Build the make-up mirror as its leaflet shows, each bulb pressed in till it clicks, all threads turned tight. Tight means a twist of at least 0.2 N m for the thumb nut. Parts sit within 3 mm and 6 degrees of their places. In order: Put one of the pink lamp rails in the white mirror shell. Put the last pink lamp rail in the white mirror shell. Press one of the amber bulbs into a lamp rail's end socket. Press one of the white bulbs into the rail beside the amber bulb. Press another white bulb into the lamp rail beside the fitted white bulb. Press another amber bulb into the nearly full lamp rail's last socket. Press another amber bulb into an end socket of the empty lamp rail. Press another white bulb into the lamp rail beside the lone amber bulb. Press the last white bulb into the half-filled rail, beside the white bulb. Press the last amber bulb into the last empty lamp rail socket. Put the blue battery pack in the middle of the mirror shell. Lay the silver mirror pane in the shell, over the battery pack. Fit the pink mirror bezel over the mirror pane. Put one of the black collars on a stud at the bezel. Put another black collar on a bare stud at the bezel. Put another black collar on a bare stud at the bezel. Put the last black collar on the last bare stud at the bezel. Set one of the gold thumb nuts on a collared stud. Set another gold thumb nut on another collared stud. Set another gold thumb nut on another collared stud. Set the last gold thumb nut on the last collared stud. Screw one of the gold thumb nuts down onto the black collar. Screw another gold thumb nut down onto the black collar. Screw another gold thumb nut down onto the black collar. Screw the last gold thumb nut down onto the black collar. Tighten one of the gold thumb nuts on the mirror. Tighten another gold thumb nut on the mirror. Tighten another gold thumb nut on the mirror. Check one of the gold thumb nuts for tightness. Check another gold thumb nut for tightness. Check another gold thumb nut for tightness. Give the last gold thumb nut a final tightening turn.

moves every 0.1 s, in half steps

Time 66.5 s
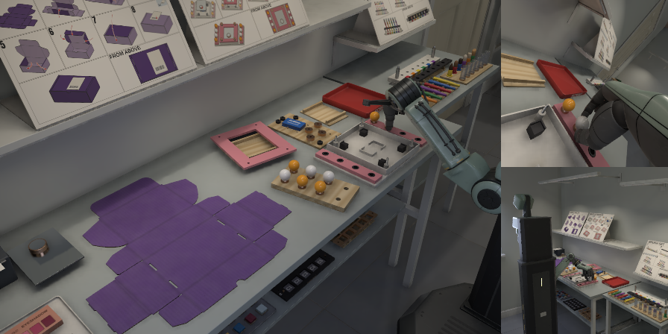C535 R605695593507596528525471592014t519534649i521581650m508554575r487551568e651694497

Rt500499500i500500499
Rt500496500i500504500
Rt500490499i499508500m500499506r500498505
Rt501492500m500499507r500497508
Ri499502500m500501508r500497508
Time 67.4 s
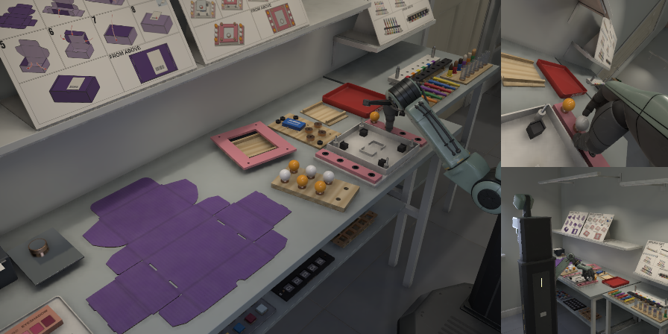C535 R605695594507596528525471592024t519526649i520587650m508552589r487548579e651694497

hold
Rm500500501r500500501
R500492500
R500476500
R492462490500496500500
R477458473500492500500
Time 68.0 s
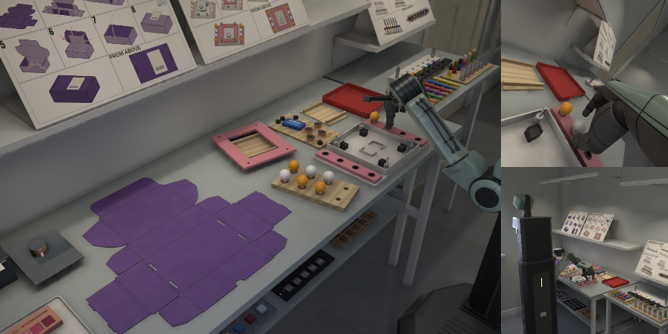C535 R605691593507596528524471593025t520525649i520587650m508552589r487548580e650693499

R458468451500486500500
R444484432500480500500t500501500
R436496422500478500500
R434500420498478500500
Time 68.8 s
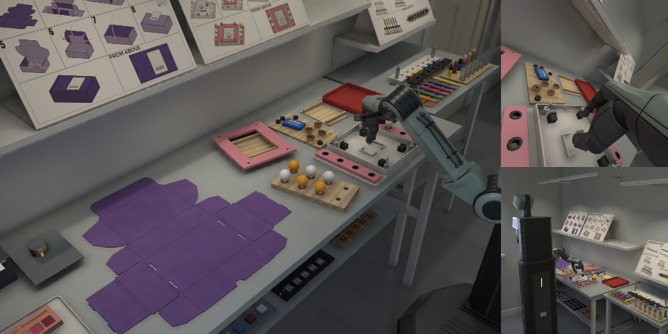C535 R579686561499596529495471596025t520526649i520587650m508552589r487548580e647694489

R432500420498476502500
R432502420498476500500
R432502420498476500500
R432500420498476502500
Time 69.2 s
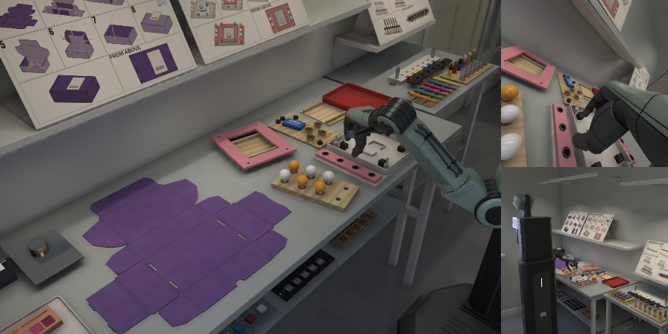C535 R564687543494596528478471593025t520526649i520587650m508552589r487548580e644694484

R434500422498476502500
R437500425498478500500
R445500434498480500500
R458500451498486502500
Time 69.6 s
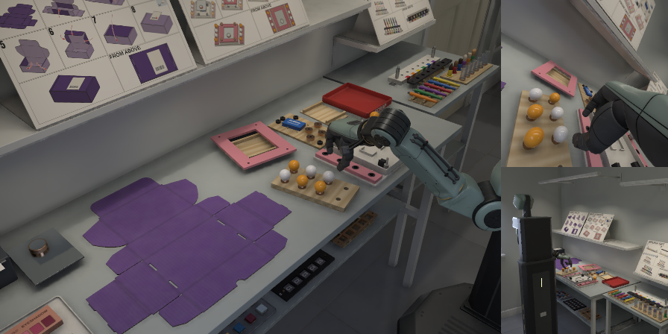C535 R551686526490596526463472588025t520526649i520587650m508552589r487548580e640693480

R475502471498492502500
R490500488
hold
R500500502
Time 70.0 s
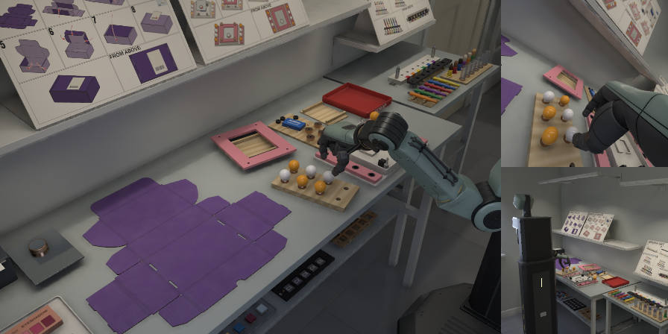C535 R547687522488596525460472587025t520526649i520587650m508552589r487548580e638692480

R500500502500498500500
hold
hold
hold
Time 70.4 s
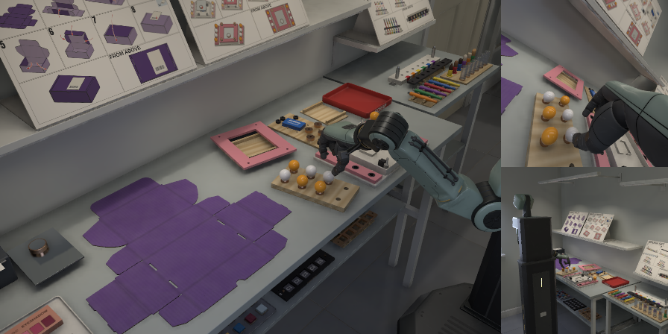C535 R547687522488596525459472587025t520526649i520587650m508552589r487548580e639692480

R500512500
R500526500
R500534500
R500538500
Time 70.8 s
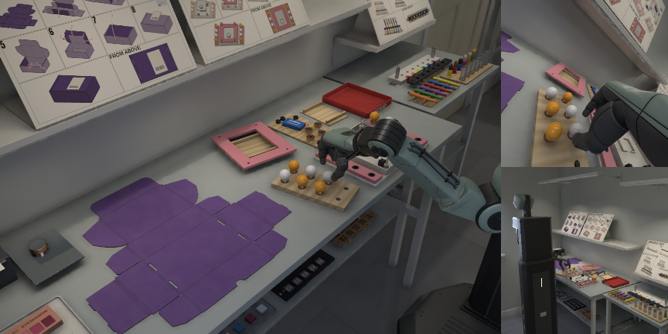C535 R547692523488596525459473587025t520526649i520587650m508552589r487548580e641693480

R500532500
R500522500
R502512500
hold
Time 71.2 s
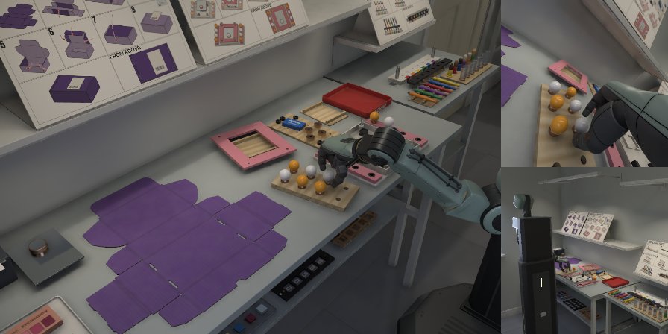C535 R547697523488596525459473587025t520526649i520587650m508552589r487548580e644694479

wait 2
Rt500502500i500498500
Rt500505500i500495500
Rt500505500i500495500
Rt499505500i500495500
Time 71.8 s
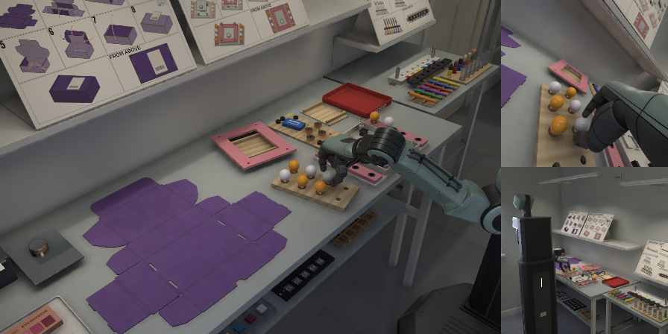C535 R547697523488596525459472587019t520530649i520584650m508552589r487548580e644694479

Rt499505500i500495500
Rt500505500i501495500
Rt500505500i500494500
Rt501505499i501494499r500500499
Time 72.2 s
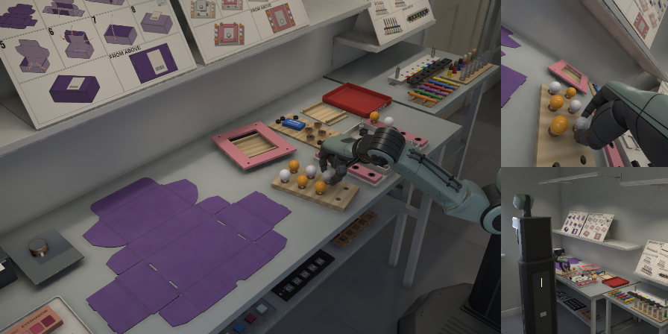C535 R547697523488596525459472587013t519534649i520579651m508552589r487548580e644694479

Rt501515495i502485495m500500497r500500497
Rt502525491i504476491m500499496r500500496
R500498500t503528490i504474490m500500496r500500496
R500486500m500500496r500500496
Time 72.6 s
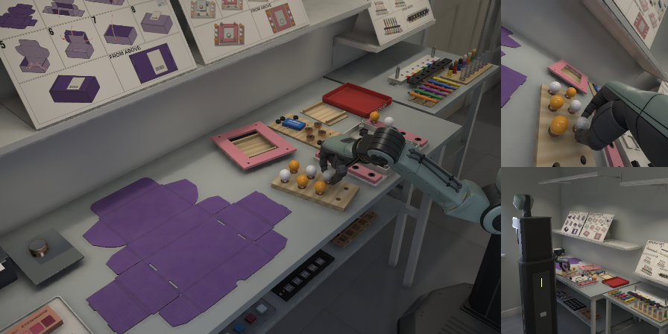C535 R547696523488596525459472587010t519535648i521577650m508552586r487548576e644694479

R502472500500502500500m500500496r500500497
R512462511500504500500m500500496r500501497
R528460524500508500500m500500496r500501497
R550472546500516500500
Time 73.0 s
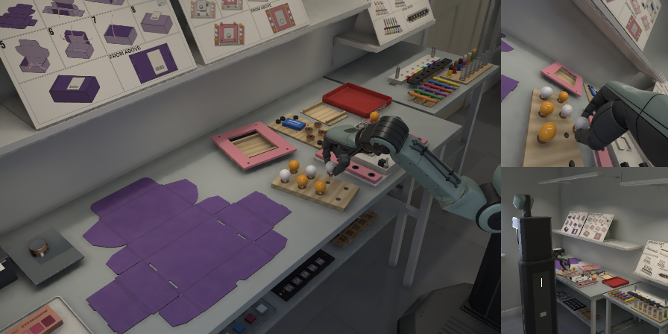C535 R550689525489596525462472588010t519535648i521577650m508552581r487549572e642693480

R571490565500522500500m500500496r500501497
R580500570500524500500
R580500570500524498500
R580500570500524498500m500502499r500502498
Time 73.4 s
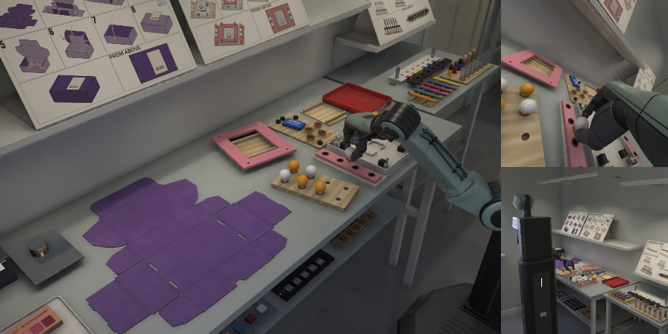C535 R567688540493596526478473594010t519536648i521577650m508552577r487550569e647695483

R580502572502524498500
R580500572502524498500
R580500570500524498500
R580500572500524498500
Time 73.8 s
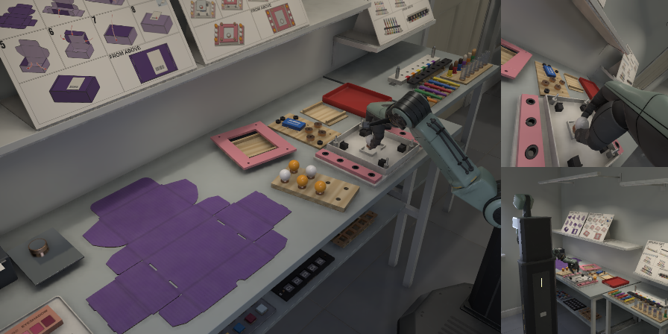C535 R584688556498596527494473596011t519536648i521577650m508554576r487552567e652696486

R580500572502524498500
R582500573502526498500
R580500572502526500500
R576500570502524500500
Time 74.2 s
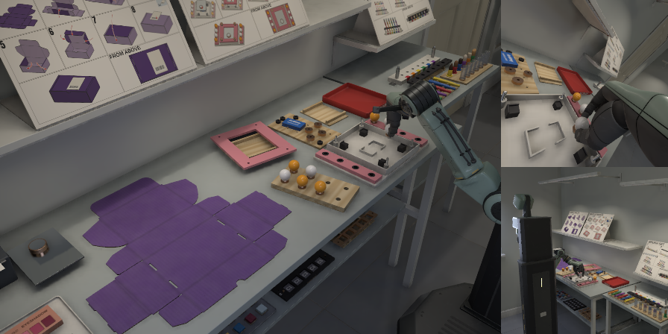C535 R602688572503596527512473596011t519536648i521577650m508554576r487552567e655696490

R571500565502522498500
R555498551502516498500
R536498533502512498500
R519500516
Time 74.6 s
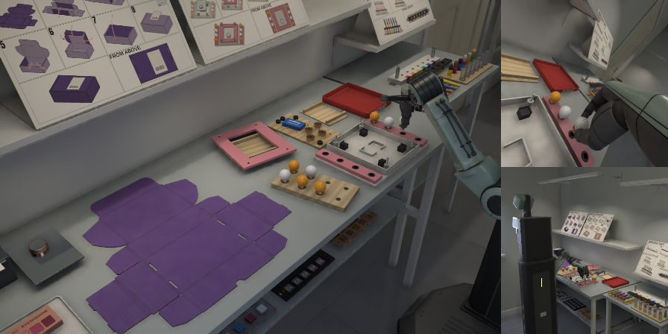C535 R614688584506596526524473593011t519536648i521577650m508554576r487552567e656695493

hold
hold
hold
hold
hold
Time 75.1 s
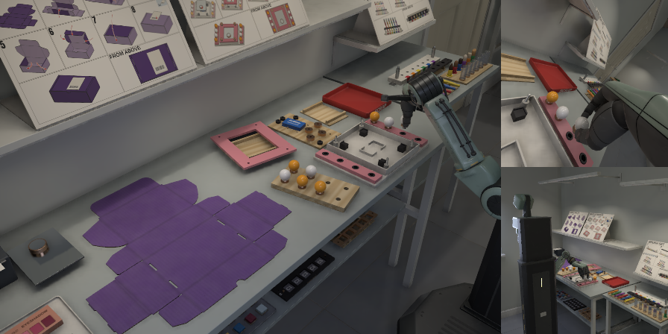C535 R615688584507596527525472593011t519536648i521577650m508554576r487552567e656695493

Rt505527491
hold
hold
R498512500
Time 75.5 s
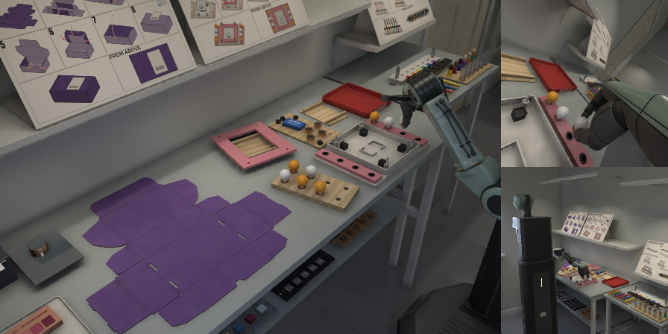C535 R615688584507596527525472593011t520535648i521577650m508554576r487552567e656695493

R498524500502500500500
R500528498
R500522498
R500512498
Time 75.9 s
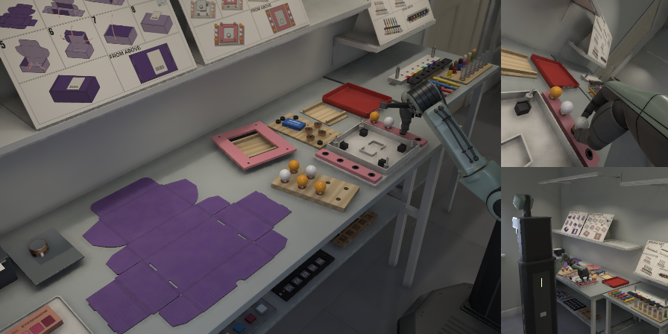C535 R615693584507596528525471592011t520535648i521577650m508554576r487552567e659696490

R500504500
hold
hold
hold
R498504500
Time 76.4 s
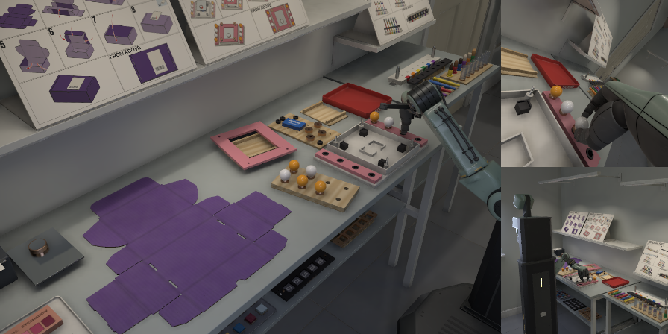C535 R615694584507596528525471592011t520535648i521577650m508554576r487552567e659696490

R498508500
R500510500
R500510500
R500514500
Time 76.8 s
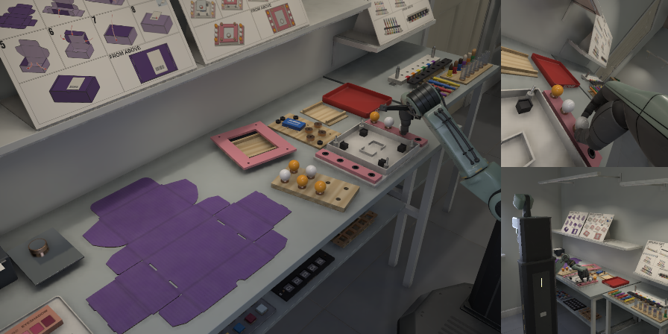C535 R615695584507596529525471592011t520536648i521577650m508554576r487552567e660696489

R500518500
R500520500
R500524500
hold
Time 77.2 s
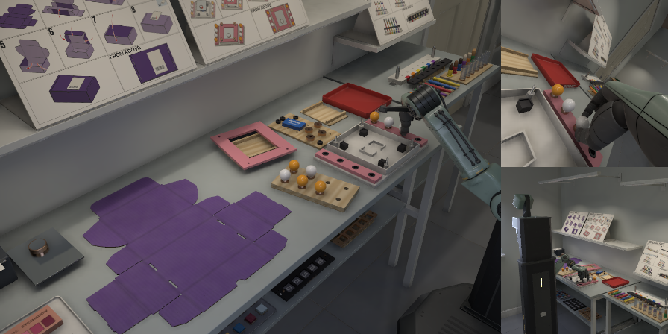C535 R615695584506595529525470592010t519537648i520579649m508554576r487552567e660696489

R500500502498500500500t503526491i505473491
R500500502
hold
hold
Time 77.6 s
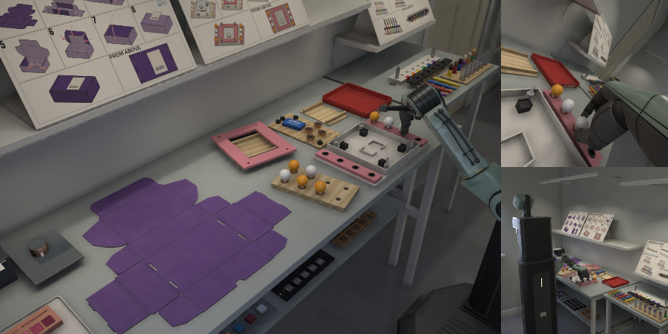C535 R615695584506596529525471592011t520536648i522578650m508554576r487552567e660697489

hold
hold
R500500500500500500500
hold
hold
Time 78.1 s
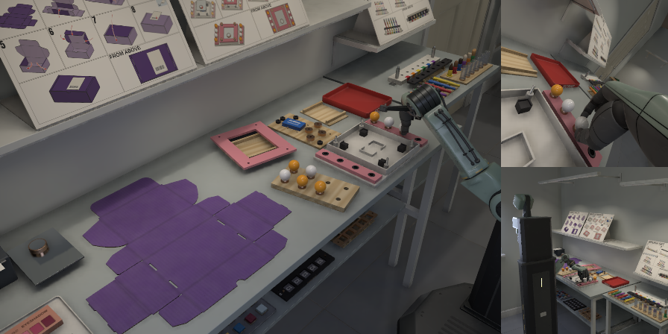C535 R615695584506596529526470592011t519536648i522578650m508554576r487552567e660697489

hold
Rt503524493i502478493
R498502502t501510498i500490498
R498504502498500498500t500499500i501500500
R500504500i501501500
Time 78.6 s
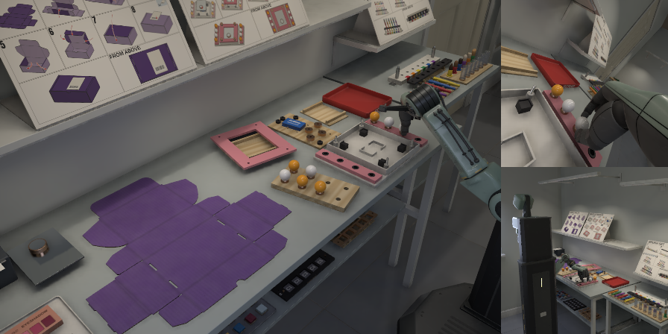C535 R615695584507596529525471592013t519534649i522579650m508554576r487552567e660696489

R500504500498500500500
Rt501500500i500500499
Rt501498500i500501500
Rt500492500i499506500m500499503r500499502
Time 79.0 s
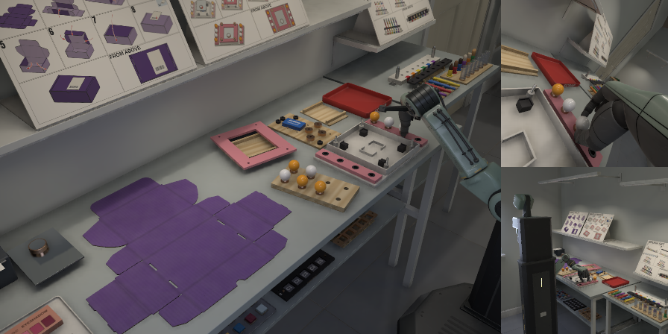C535 R615695584507596528525471592016t520533649i522581650m508554576r487552567e659696489

Rt500491500i498508500m500499507r500497507
Rt500494500i498506500m500500507r500497508
Rt500498500i499501500m499500507r500498508
Rm499499506r500500505
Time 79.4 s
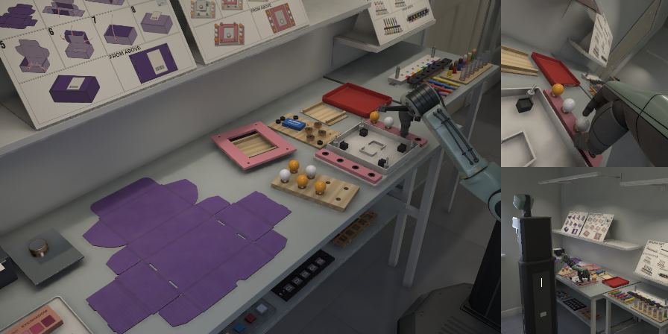C535 R615695584507596528525471592025t519526648i520588650m508553585r487548577e659696489

Rm500499505r500500504
Rm500500503
R500498500
R500484500t500498500
R498468498
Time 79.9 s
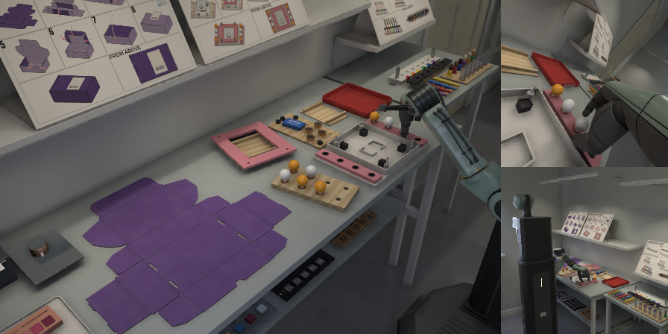C535 R615694584507596528525471592025t519525649i520587650m508552589r487548580e659696490

R483462484500494500500t501500500
R464464465500490500500t500501500
R445474447500486500500t500501500
R431490434498482500500
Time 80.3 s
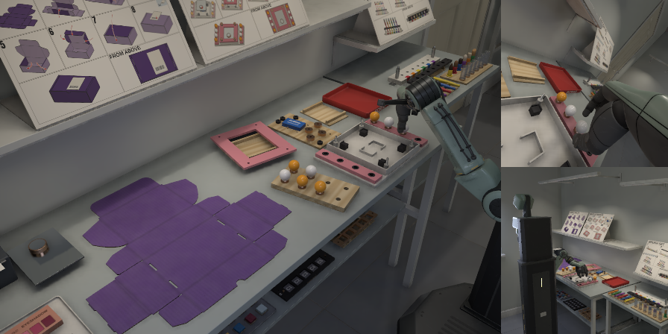C535 R607687577505596529519471594025t519525648i520587650m508552589r487548580e655696491

R424498428498480500500
R424500428498478500500
R423502426498478500500
R423502426498480500500
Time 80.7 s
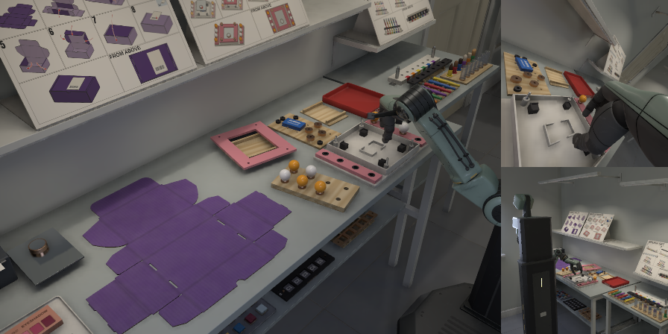C535 R591686561502596529504471596025t519526648i520587650m508552589r487548580e653696487

R423502426498480502500
R422500428498478502500
R424500428498478502500
R425502426498478502500
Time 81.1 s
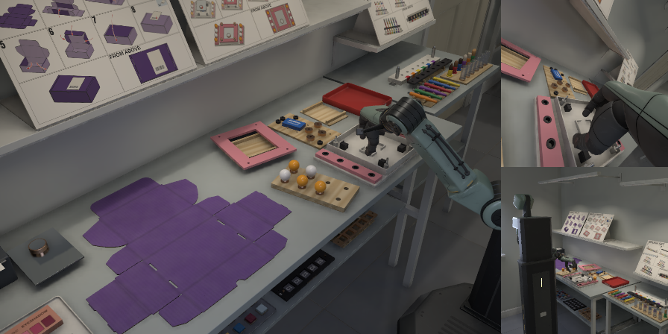C535 R574686545497596529489471595025t519526648i520587650m508552589r487548580e648695484

R423502426498478502500
R422502428498480500500
R422500428498480500500
R423500426498478502500
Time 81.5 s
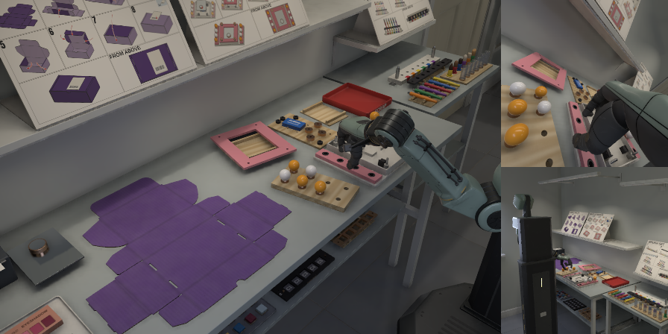C535 R557687528493596527474472592025t519526648i520587650m508552589r487548580e641693480

R426500429498478502500
R431500434498480502500
R443500448498484502500
R460500464500490502500
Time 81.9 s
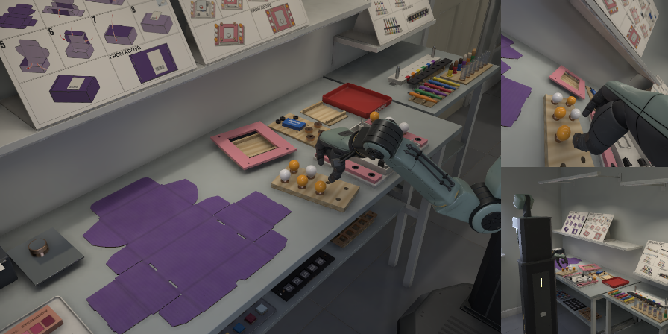C535 R543686514489596526462472588025t519526648i520587650m508552589r487548580e634691476

R479500480500494502500
hold
hold
hold
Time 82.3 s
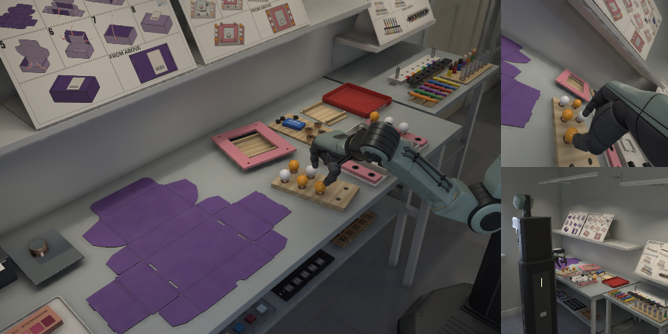C535 R540686511488596525460472587025t519526648i520587650m508552589r487548580e633690476

hold
hold
R500500500
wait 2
R500514500
R500526498
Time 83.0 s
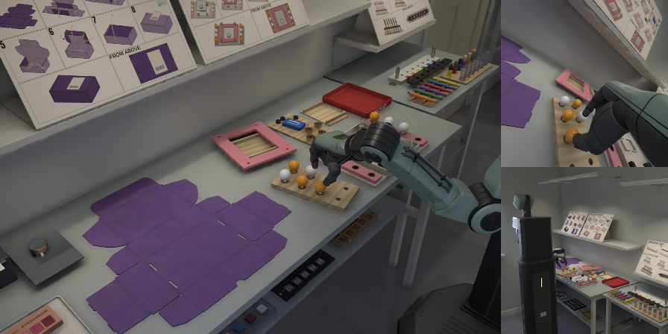C535 R540688511488596525460472587025t519526648i520587650m508552589r487548580e634690476

R500536498
R500540498
R500534500
R500522500
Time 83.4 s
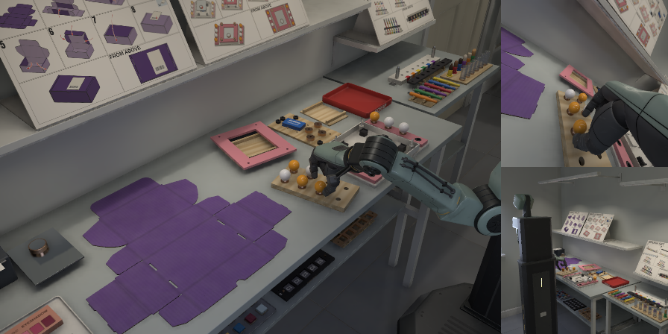C535 R540695511488596525460472587025t519526648i520587650m508552589r487548580e638692476

R502512500
hold
R500500500
hold
Rt500501500i500499500
Rt500504500i500496500
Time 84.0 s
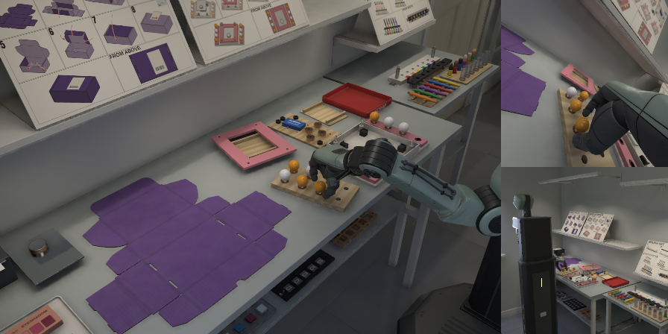C535 R540697511488596525460472587024t519526648i520587650m508552589r487548580e638692476

Rt500504500
Rt500504500i500496500
Rt500504500i500495500
Ri500495500
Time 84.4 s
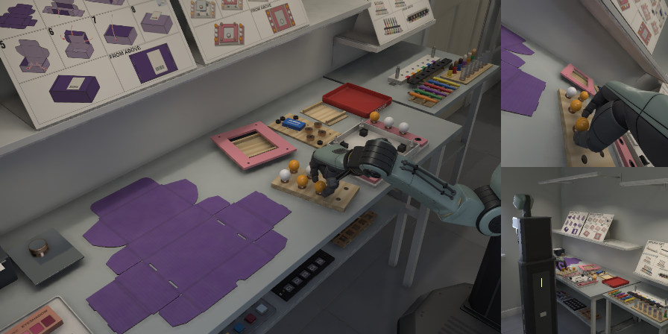C535 R540697511488596525460472587016t520531649i520581650m508552589r487548580e638692476

Rt500503500i500495500
Rt500504500i501495500
Ri500499500
Rt500508498i501491497m500500499r500500499
